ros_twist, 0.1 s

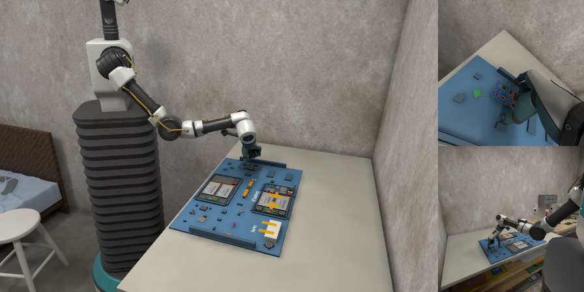R 562 -238 40, 0 0 -100, 50 87 0, 48, tips 15 4 124, 15 90 125, 6 43 75, -10 41 66, -21 40 59. Base. Camera 225 -1459 682, 15 90 -40, 99 -16 0

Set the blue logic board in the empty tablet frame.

twist: {linear: {x: 0.014, y: 0.029, z: -0.049}, angular: {x: 0.00, y: 0.00, z: 0.00}}
gripper: {position: 0.047}
thumb: {thumb_x: 0.000, thumb_y: 0.000, thumb_z: 0.000}
index: {index_x: 0.000, index_y: 0.000, index_z: 0.000}
middle: {middle_x: 0.000, middle_y: 0.000, middle_z: 0.000}
ring: {ring_x: 0.000, ring_y: 0.000, ring_z: 0.000}
little: {little_x: 0.000, little_y: 0.000, little_z: 0.000}
cmd_vel: {linear: {x: 0.000, y: 0.000}, angular: {z: 0.00}}
